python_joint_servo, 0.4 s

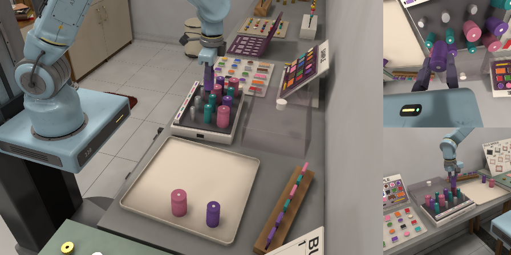R joints -15 29 24 108 -30 54 29, 462 256 199, 0 0 -100, -7 100 0, 29. Torso joints 536. Camera 692 -574 633, -26 75 -61, 94 33 0
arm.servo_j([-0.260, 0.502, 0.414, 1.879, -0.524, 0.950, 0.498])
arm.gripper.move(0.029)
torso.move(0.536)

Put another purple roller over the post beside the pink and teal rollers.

arm.servo_j([-0.434, 0.553, 0.426, 1.850, -0.554, 0.934, 0.704])
arm.gripper.move(0.001)
